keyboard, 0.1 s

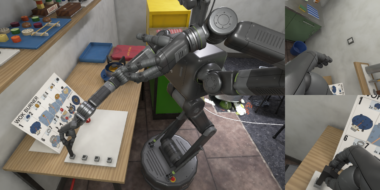R -393 787 484, -4 92 -39, -99 0 10, 8, tips 14 35 124, 22 58 125, 5 58 125, -10 40 61, -21 40 55. L -25 218 401, -92 16 37, 29 -37 88, 96, tips 15 12 123, 21 -106 124, 4 -106 125, -13 -107 122, -28 -104 102. Base. Camera 901, -1 68 74, 100 1 0

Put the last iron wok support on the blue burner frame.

R> r8 e1 x8
